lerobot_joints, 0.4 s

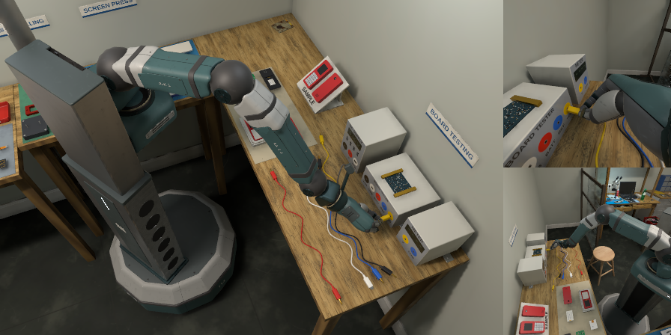R joints 78 70 78 -26 61, 253 -724 850, 63 -40 -67, -53 -85 1, 0, tips 14 43 124, 16 52 125, 7 44 69. Torso joints 692. Base. Camera -380 -777 1908, 44 35 -83, 60 -80 -2
{"j1.pos": 77.8, "j2.pos": 70.1, "j3.pos": 77.5, "j4.pos": -25.6, "j5.pos": 61.1, "grip.pos": 0, "thumb_x.pos": 14.3, "thumb_y.pos": 42.6, "thumb_z.pos": 123.9, "index_x.pos": 16.5, "index_y.pos": 52.3, "index_z.pos": 125.4, "middle_x.pos": 6.6, "middle_y.pos": 44.0, "middle_z.pos": 69.0, "t1.pos": 691.6, "forward.pos": 0.0, "left.pos": 0.0, "turn_left.pos": 0.0}

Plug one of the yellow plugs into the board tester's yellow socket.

{"j1.pos": 76.8, "j2.pos": 71.5, "j3.pos": 74.4, "j4.pos": -23.8, "j5.pos": 61.3, "grip.pos": 0, "thumb_x.pos": 15.8, "thumb_y.pos": 48.9, "thumb_z.pos": 121.7, "index_x.pos": 17.5, "index_y.pos": 46.8, "index_z.pos": 123.6, "middle_x.pos": 6.5, "middle_y.pos": 44.0, "middle_z.pos": 68.9, "t1.pos": 691.4, "forward.pos": -0.1, "left.pos": 0.0, "turn_left.pos": -0.1}
